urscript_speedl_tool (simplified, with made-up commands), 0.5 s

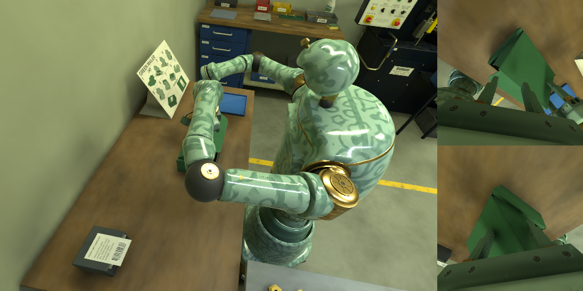R -12 671 777, -5 97 -26, 79 20 59, 70. L -4 581 585, 1 98 17, -38 -16 91, 49. Base. Camera 1609, 5 74 67, 100 -7 0

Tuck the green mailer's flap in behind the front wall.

right: speedl(in_tool([0.012, -0.005, 0.003, 0.00, 0.01, -0.68]), a=5)
right: rq_move(93)
left: speedl(in_tool([-0.187, 0.030, 0.059, 0.20, 0.39, 1.03]), a=5)
left: rq_move(255)
set_base([0.000, 0.000, 0.000])
